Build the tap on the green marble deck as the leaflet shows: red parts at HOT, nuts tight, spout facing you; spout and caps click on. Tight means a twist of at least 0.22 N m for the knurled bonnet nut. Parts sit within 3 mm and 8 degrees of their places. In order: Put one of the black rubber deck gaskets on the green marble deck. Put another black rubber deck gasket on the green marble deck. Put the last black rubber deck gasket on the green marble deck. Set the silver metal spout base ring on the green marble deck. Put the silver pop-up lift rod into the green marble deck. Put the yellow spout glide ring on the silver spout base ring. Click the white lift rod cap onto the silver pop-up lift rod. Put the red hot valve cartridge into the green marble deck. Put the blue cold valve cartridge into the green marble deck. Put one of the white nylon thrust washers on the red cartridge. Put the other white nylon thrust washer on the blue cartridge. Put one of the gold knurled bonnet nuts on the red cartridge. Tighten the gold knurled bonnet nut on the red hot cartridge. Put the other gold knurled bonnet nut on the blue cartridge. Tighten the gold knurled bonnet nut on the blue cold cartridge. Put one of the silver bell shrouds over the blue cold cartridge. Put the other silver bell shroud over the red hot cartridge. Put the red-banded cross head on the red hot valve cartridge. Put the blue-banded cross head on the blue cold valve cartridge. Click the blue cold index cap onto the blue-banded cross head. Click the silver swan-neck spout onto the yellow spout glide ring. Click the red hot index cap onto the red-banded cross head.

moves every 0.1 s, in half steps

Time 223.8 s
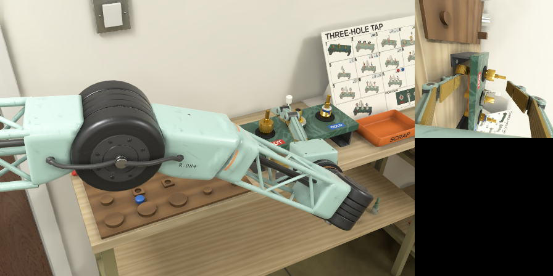C535 R547660477478521595495402521137e467583368

R514496496
R515496497
R515498497
R511498497
R505498499
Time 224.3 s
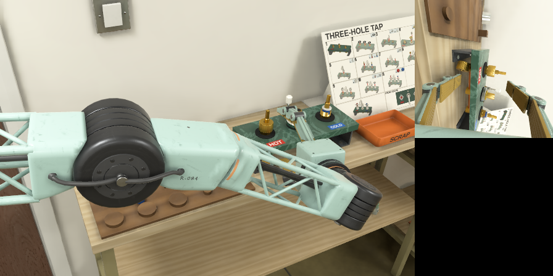C535 R551659476478522595495402521137e467589366

hold
hold
hold
R502498492
R503496483
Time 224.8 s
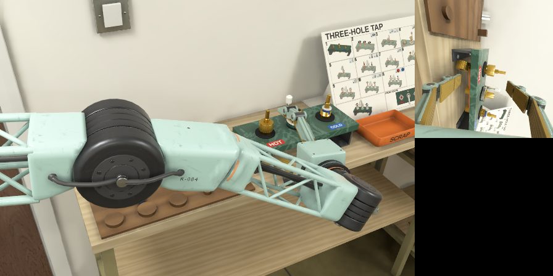C535 R551659476479521595495402521137e467589366

R505490468499500502500
R505490459498500508460
R503496455494502522460
R500506461490506536460
R493512468489508549460
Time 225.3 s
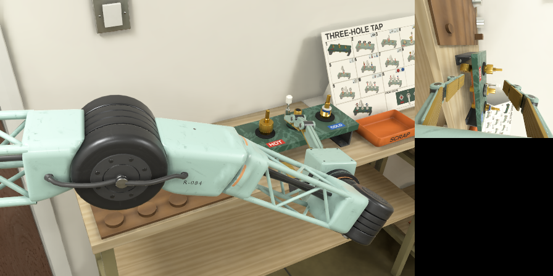C535 R552658465479521595511404524113e469584360

R490516473486508559460
R491520476486508564460
R493518477486510564460
R491524481485510565464
R488526486485510565500
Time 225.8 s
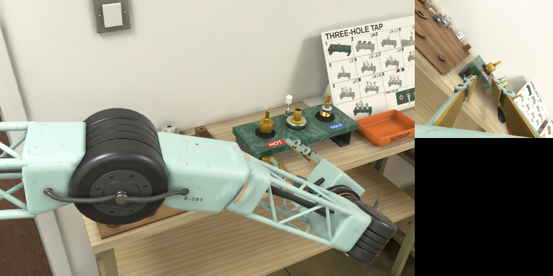C535 R550663459475521595564431532041e469588357

R489530491486512564500
R489532496488512565500
R485534498488510565500
R486534501488510560500
R487526506490508548500
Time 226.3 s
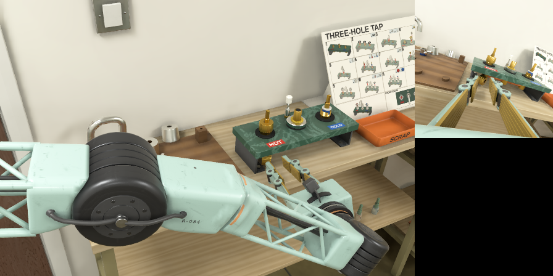C535 R547670458473518595593479530034e468597356

R490522513492506533500
R493516517495504516500
R495504513500502504500
R499502506500500500500
hold
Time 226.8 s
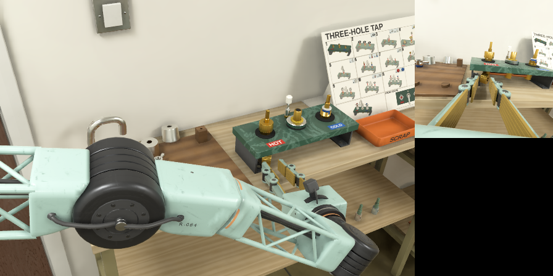C535 R544675461474517595596500527034e467600358

hold
R500502500
hold
hold
R499500506
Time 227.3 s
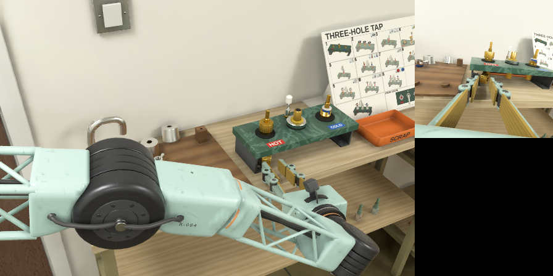C535 R544674461473517595596500527034e467600358

R495500516
R492502525
R488502532
R491504532
R495502525
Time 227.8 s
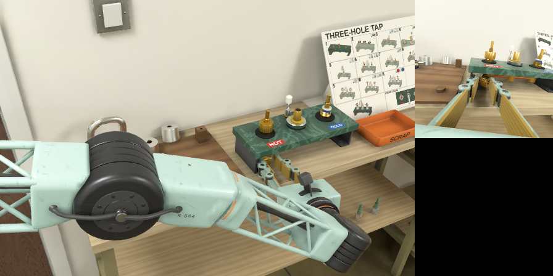C535 R542675467473517595596500527033e467600362

R496502514
R497500510
hold
hold
R498502503500500500476
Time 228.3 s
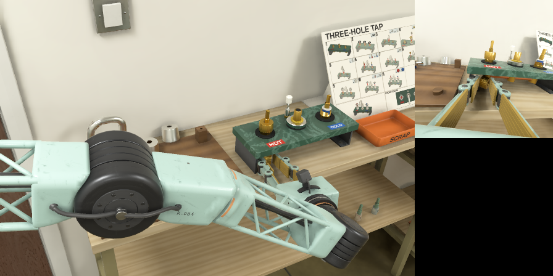C535 R542675469473517595596500527033e466600363

hold
hold
hold
hold
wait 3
R499502502
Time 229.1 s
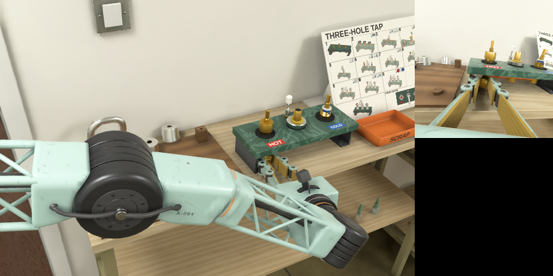C535 R542675469473517595596500527026e466600363

R501500498
R501500494
R504500486
R507498476
R509498468
